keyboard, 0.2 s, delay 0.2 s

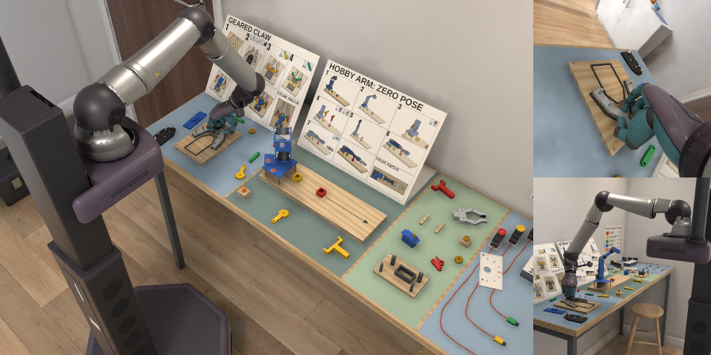R -187 1231 1411, 0 100 0, -99 0 14, 3, tips 18 34 106, 18 59 108, 7 45 62, -10 43 56, -22 42 51. Base. Camera 1248, -2 72 70, 100 3 0

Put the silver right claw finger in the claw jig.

> f1 x3
